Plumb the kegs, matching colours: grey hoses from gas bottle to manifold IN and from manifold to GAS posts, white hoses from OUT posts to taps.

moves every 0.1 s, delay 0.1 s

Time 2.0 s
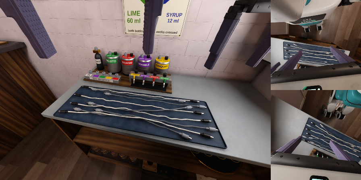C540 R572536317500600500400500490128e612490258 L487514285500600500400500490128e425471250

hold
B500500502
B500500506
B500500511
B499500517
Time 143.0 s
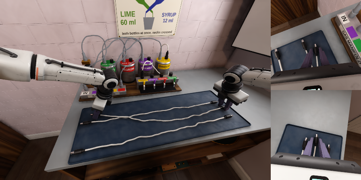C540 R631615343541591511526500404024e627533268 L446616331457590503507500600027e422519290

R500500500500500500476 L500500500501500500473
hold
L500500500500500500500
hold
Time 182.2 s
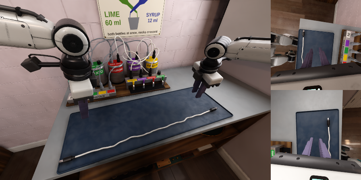C540 R587595347523596515517511402027e617520278 L450583304473596496454491588027e405497272

R526515481496494489500 L491535465491505507500
R524516481497495491500 L492536466493504506500
R521515483497496492500e510512492 L493534470494504504500
R519513485498496493500e508510493 L494530474494503503500
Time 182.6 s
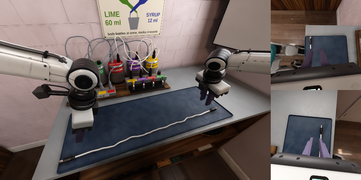C540 R597601340535593513525504403027e620522275 L447596291464593488461496592027e406501275

R513511490498497495500e505505495 L496523482496502503500
R508509494499499497500 L497516489498501502500
R504507497 L499510494
R501505499 L500507498
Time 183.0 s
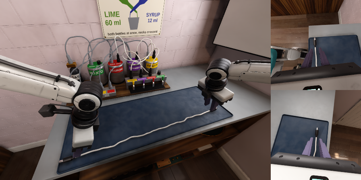C540 R602606336540591512529500404027e622525273 L445605284461591485463500593027e408506279

R500504499 L500504500
R500503500 L500502501
L500501500
hold
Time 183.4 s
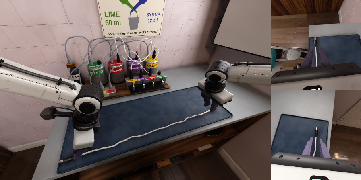C540 R602607336540591512529500404027e623526273 L445607283461591485463500593027e409507280

R500500500
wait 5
R501499500
hold
R500500500
hold
R503500501500499500500 L497500499499501500500e500497499
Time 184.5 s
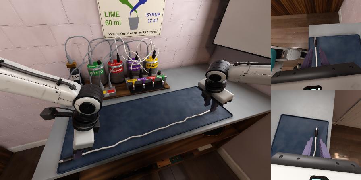C540 R602607336540591512529500404027e623526273 L445607283461591485463500593027e409507280

R510501503 L490500496499503500500
R517502505500499500500e506507493 L484502494500505500500
R521505507499498500500e506512494 L480505492500505500500
R520507507499498500500 L481506492500505500500
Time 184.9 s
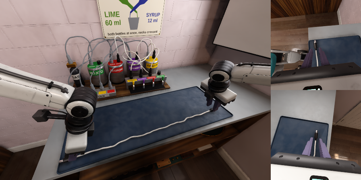C540 R607608337540591513530500405027e624527271 L440608282460591486468500595027e406506278

R514509504 L486507495
R508510502501499499500 L492509497e492512500
R503512501 L497512499499501501500e494517505
R500512500500500500500 L499513500e497514506
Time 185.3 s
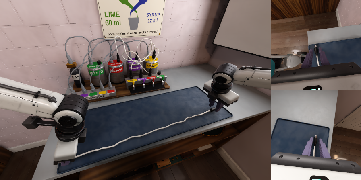C540 R613612339540591513532500405027e626530270 L435611279460591488472500596027e400509276

R500510501 L500511500500500500500
R500507500 L500508500
R500504500
hold
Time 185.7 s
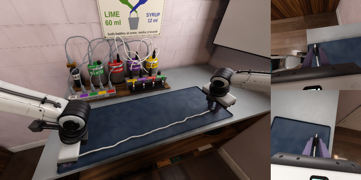C540 R613616339540591513532499405027e625531271 L434616279459590487472501596027e400513278

R500500500
R500500500500500500473 L500500500500500500473
hold
hold
hold
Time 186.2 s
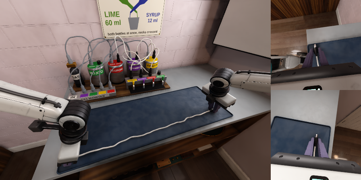C540 R613616339540591513532499405017e625532271 L434616280459590487472501596017e400513278

hold
hold
R498495499 L502495500
R497488499 L503488501
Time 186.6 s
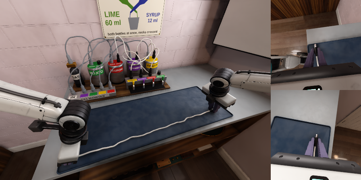C540 R613616339540591513532499405016e625532271 L434616279459590487472501596016e400513278

R494479500500503503500 L503478506502498498500
R491471503500506506500 L503469512503494495500
R488464505500510509500 L502460519505490492500
R485460508500514512500 L501454525507487490500
